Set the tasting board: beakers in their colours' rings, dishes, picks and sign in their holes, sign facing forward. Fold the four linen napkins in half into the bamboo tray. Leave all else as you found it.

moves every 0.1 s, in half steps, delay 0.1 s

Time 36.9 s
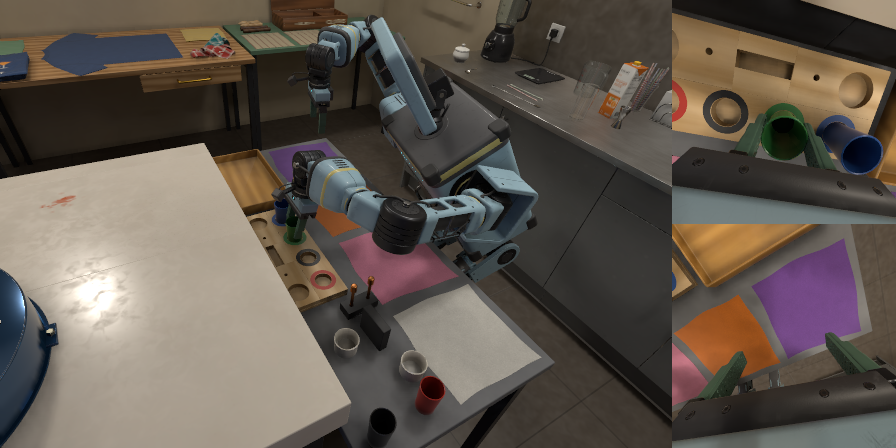C540 R490652559499600499473500596110e531596624 L478689463481598491452499588049e538633409

L497508495
L497510497
L497510499
L498508501
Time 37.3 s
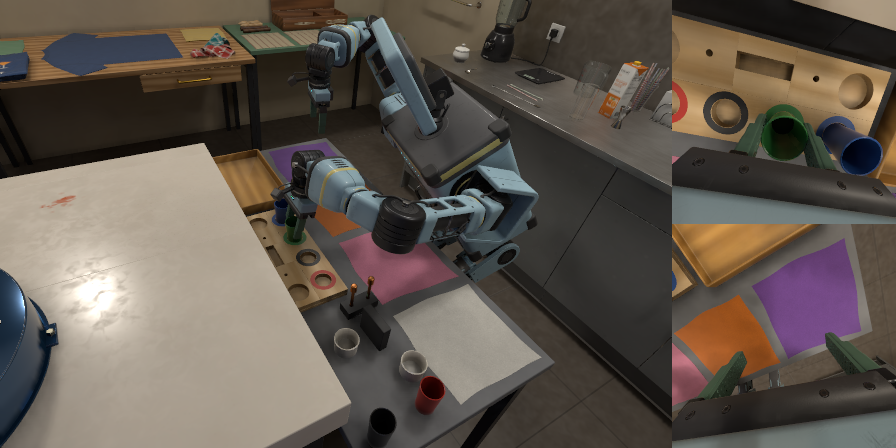C540 R490652559499600499473500596110e531596624 L478689463481598490452500588049e538633410

L497508503
L498508505
L499508507
L500508504
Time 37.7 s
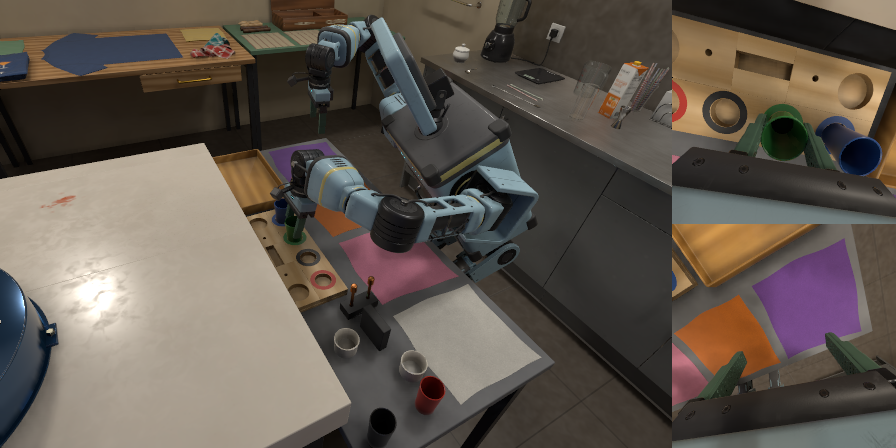C540 R490652559499600499473500596110e531596624 L478689464482598489452501588049e537633411

L500508500
hold
L500506500502498499500
L500508500
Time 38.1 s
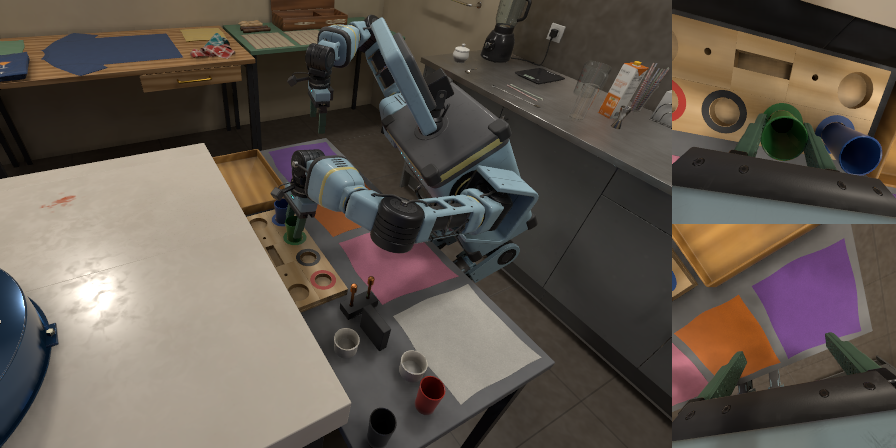C540 R490652559499600499473500596110e531596624 L478689464482598490452500588049e537633410

hold
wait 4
L499508503
L500508504
L503508505500502500500
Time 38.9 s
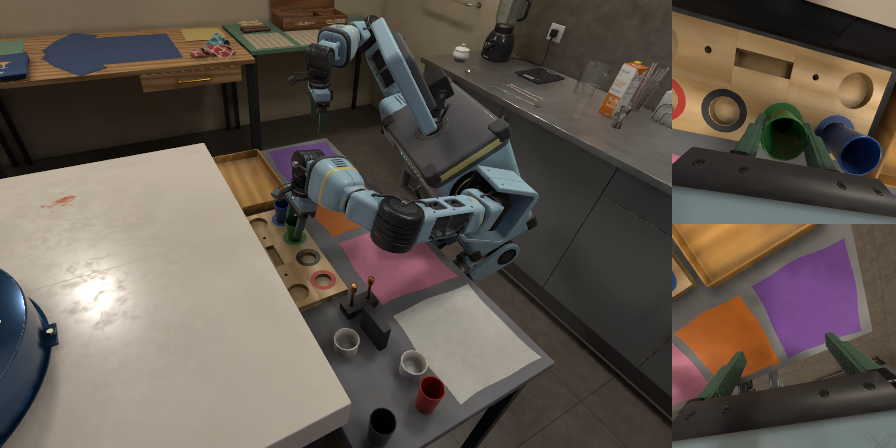C540 R490652559499600499473500596110e531596624 L478689464482598490451500587049e537633410

hold
hold
L502508504
L503508503
L503508501
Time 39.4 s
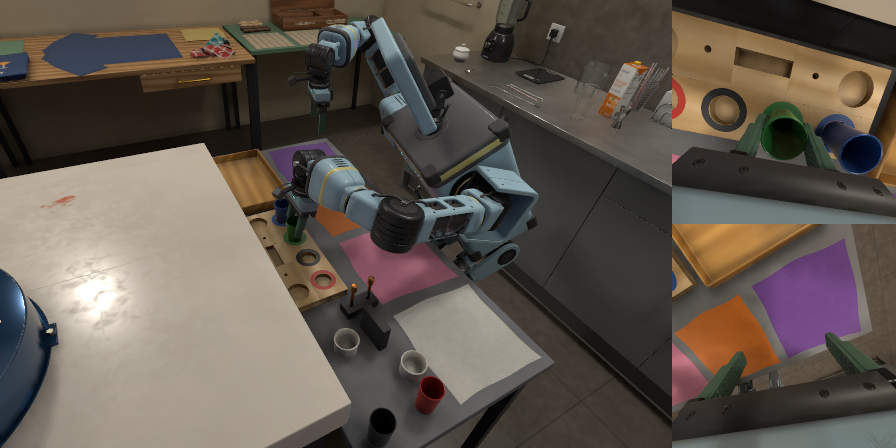C540 R490652559499600499473500596110e531596624 L478689464481598490452500587049e537633410

L502508499
L501508497
hold
L501508497
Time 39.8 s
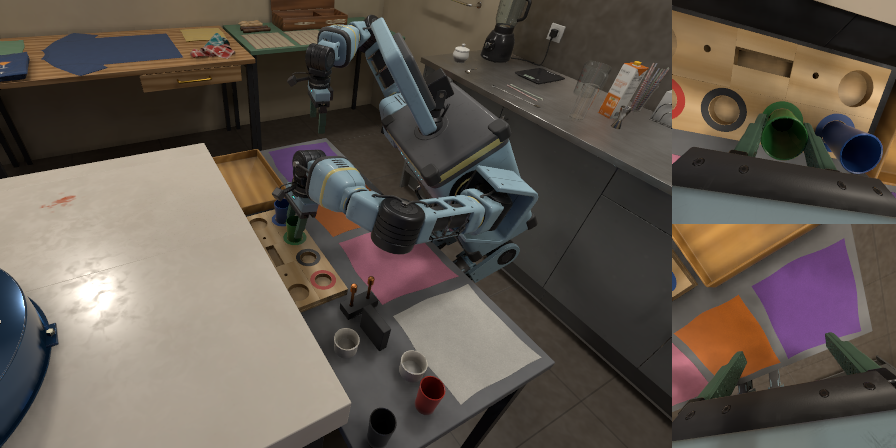C540 R490652559499600499473500596110e531596624 L478689464481598490452499588049e538633410

L500508496
L500508496499504498500
hold
L499508498497498499500
